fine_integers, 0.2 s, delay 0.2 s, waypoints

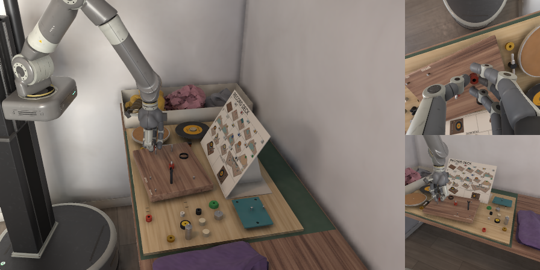R 517 -43 126, 0 3 -100, 6 100 3, 17, tips 0 -17 175, 30 3 176, 0 23 179, -30 4 176. Base. Camera 763 -1380 959, -3 87 -50, 100 5 3
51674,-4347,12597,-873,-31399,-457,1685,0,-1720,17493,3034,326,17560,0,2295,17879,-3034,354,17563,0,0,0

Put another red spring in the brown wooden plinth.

52318,47,11849,-411,-31364,-609,252,0,-1029,17249,3034,313,17563,0,1155,17533,-3034,341,17566,1,0,1
